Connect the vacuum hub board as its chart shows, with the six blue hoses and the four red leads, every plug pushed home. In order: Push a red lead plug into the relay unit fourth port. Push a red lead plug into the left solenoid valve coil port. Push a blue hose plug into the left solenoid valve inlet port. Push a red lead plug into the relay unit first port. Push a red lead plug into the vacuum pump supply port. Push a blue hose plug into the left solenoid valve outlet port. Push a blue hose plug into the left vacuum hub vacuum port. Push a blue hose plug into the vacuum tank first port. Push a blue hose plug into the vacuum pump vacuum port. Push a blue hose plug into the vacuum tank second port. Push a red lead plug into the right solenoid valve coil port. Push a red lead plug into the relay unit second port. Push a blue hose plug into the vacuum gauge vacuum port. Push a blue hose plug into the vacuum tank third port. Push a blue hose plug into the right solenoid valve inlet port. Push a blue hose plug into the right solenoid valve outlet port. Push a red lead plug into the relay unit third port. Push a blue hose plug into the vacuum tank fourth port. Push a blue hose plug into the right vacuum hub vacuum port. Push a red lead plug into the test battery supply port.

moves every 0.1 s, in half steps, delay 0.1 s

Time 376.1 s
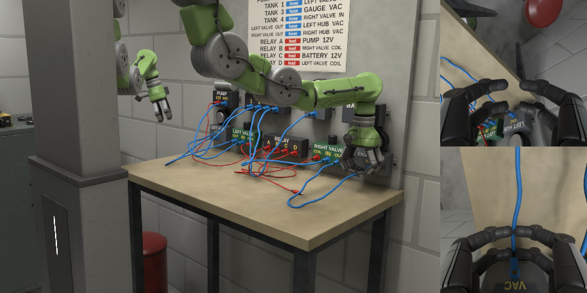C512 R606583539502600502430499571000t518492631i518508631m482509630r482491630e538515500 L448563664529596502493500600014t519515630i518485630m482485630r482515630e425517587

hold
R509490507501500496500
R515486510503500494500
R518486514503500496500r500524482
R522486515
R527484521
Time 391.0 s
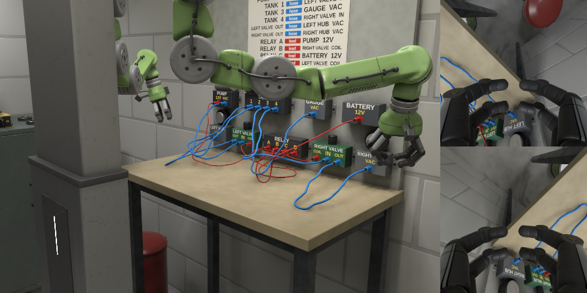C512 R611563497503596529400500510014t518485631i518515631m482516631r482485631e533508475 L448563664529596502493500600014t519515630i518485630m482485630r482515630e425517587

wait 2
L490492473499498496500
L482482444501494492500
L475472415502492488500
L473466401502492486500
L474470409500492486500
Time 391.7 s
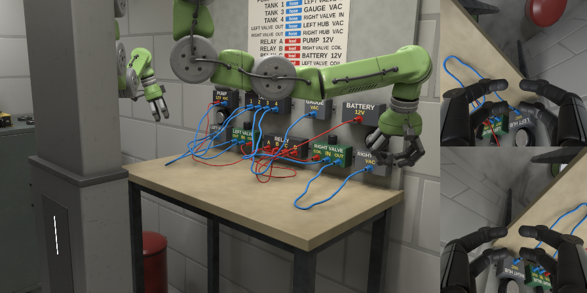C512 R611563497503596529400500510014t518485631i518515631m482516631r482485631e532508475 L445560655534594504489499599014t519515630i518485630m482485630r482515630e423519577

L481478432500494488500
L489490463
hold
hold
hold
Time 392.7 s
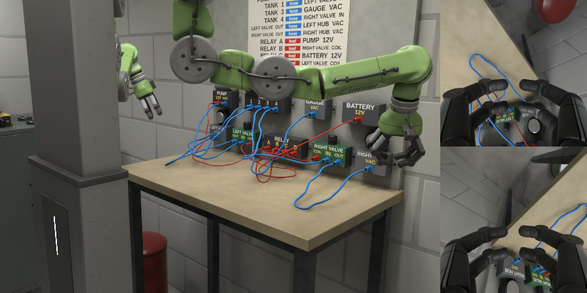C512 R611563497503596529400500510014t518485631i518515631m482516631r482485631e532508475 L442555640540591507485499599014t519515630i518485630m482485630r482515630e421520562

hold
Rt500494500i500506500m500505500r500495500 Lt500506500i500495500m500494500r500506500
Rt500489500i500511500m500511500r500489500 Lt500512501i500489500m500488500r500511500
Rt500485501i500516500m500516500r500484500 L498498498t500516501i500484500m500484500r500516500
Rt500485505i500518507m500518507r500482507 Lt500515506i500482508m500482508r500518508
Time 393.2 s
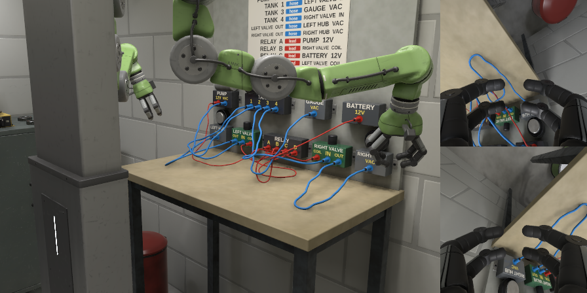C512 R611563497503596529400500510029t518477631i518522631m482522631r482478631e533508475 L442555640540591507485499599030t519524631i518478631m482478631r482522631e421520562

Rt500485512i500518515m500518515r500482515 Lt500514512i500482515m500482515r500518515
Rt500484513i500518514m500518514r500482514 Lt500516514i500482514m500482514r500518514
Rt500488509 Lt500512509
hold
hold
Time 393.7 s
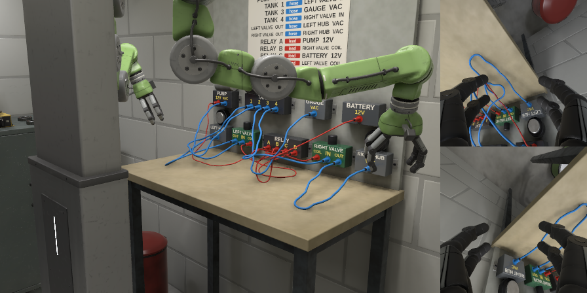C512 R611563497503596529400500510079t518453646i518548646m482548646r482452646e533508475 L442555640540591507485499599079t519547647i518452646m482452646r482548646e421520562

Lt500501499
Rt500499500
hold
hold
hold
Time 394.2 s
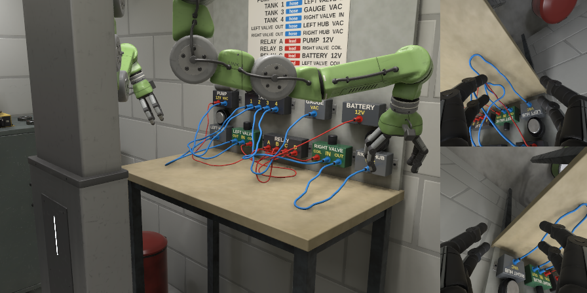C512 R611563497503596529400500510081t518451647i518549647m482549647r482451647e533508475 L442555640540591507485499599081t519548646i518451647m482451647r482549647e421520562

hold
hold
hold
hold
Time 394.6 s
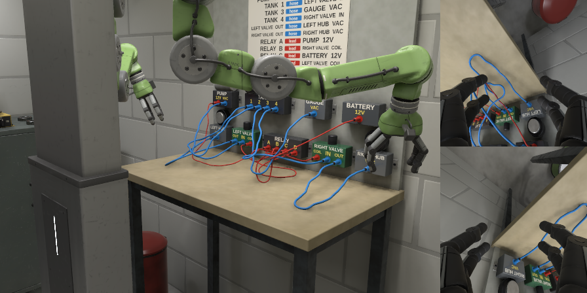C512 R611563497503596529400500510081t518451647i518549647m482549647r482451647e533508475 L442555640540591507485499599081t519548646i518451647m482451647r482549647e421520562

hold
hold
hold
L498500500
hold
L498500500
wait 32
done
